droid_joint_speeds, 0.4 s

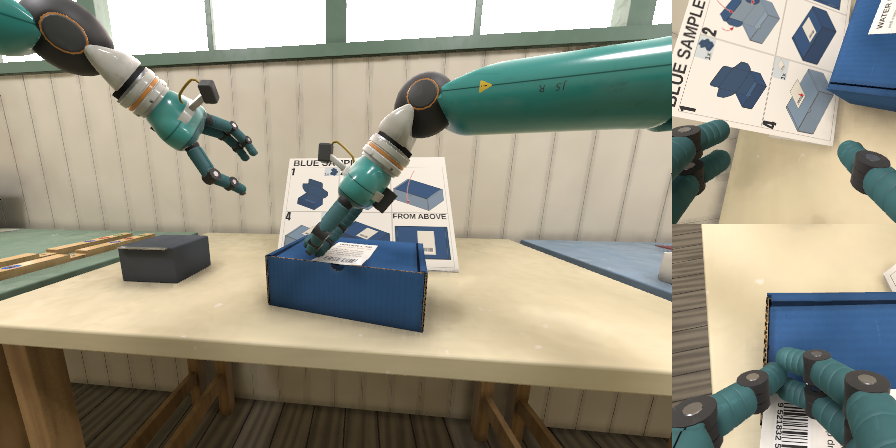R joints 98 45 -67 95 -89 54 -102, 534 72 905, 11 61 -79, 99 -17 1, 0, tips 0 -7 145, 12 3 146, -12 2 144. L joints 98 91 -70 113 -97 32 -130, 615 222 1024, 69 -46 -57, -68 -13 -72, 74, tips 0 46 146, 12 -45 147, -12 -45 147. Torso joints 412. Base. Camera 192 9 998, 98 9 -17, 9 -100 0

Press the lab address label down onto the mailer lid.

[0.07, 0.24, 0.09, 0.11, 0.22, 0.12, -0.10, 0.91, 0.000, -0.033, 0.004, 0.000, 0.033, 0.003, 0.000, 0.029, 0.002, 0.05, 0.00, -0.07, 0.00, -0.01, -0.02, 0.01, 0.41, 0.000, 0.000, 0.000, 0.000, 0.000, 0.000, 0.000, 0.000, 0.000, 0.002, 0.000, 0.000, 0.000]
